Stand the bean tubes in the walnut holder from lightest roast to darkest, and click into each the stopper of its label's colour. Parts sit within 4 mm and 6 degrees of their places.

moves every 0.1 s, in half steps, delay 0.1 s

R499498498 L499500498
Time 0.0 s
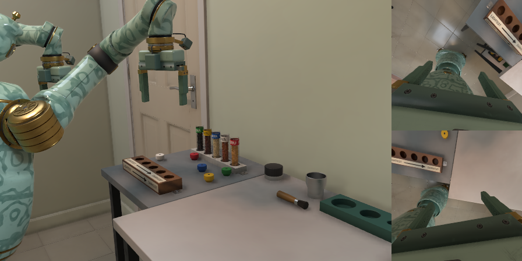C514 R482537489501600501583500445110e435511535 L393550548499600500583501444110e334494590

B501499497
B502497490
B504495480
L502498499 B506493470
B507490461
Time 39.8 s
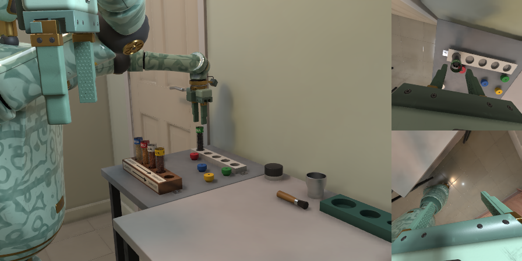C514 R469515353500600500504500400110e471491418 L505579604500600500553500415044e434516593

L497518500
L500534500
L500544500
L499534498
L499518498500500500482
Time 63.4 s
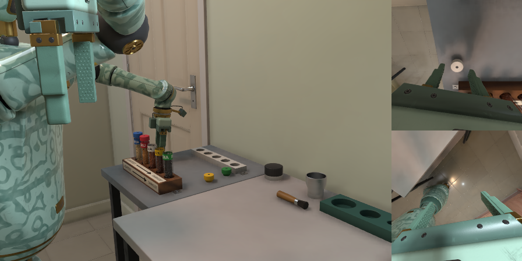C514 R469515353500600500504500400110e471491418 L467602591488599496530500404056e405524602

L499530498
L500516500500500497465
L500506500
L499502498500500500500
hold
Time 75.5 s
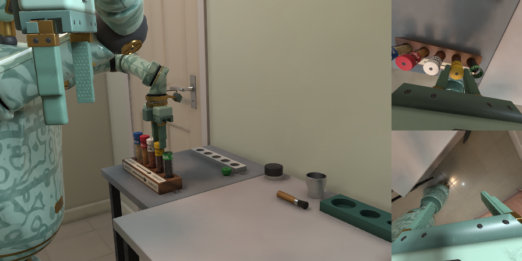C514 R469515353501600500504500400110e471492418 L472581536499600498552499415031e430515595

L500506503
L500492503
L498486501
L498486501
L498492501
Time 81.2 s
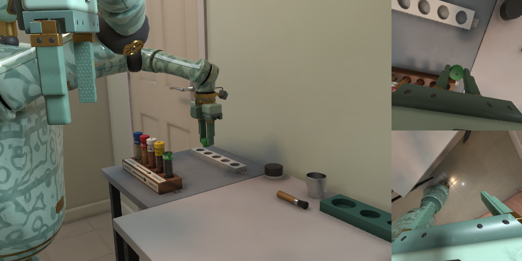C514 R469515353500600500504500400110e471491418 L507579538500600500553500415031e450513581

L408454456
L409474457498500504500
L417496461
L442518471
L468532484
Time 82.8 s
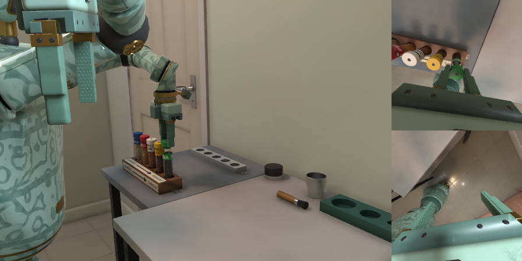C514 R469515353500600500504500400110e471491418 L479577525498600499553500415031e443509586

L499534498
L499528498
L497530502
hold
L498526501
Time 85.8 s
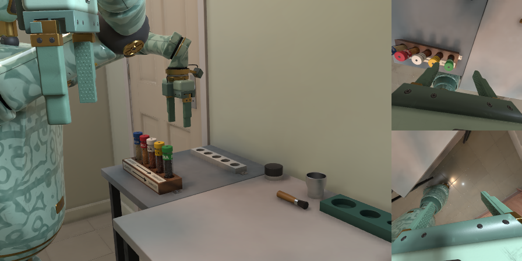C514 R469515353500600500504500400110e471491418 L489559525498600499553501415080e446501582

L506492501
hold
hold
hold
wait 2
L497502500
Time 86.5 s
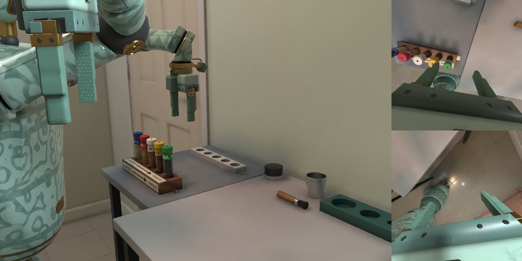C514 R469515353500600500504500400110e471491418 L491556525498600499553501415080e446499581

hold
hold
hold
hold
hold
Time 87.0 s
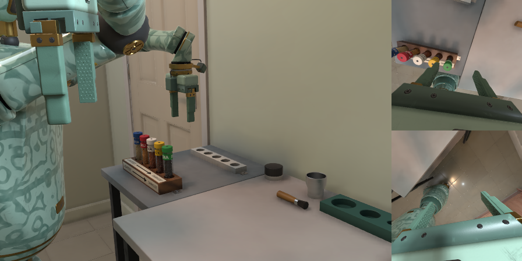C514 R469515353500600500504500400110e471491418 L491557525498600499553501415080e446499581

hold
hold
hold
hold
hold
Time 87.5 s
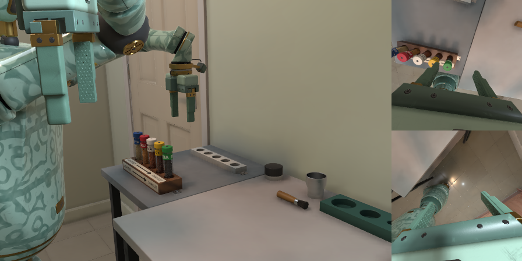C514 R469515353500600500504500400110e471491418 L491557525498600499553501415080e446499581

done
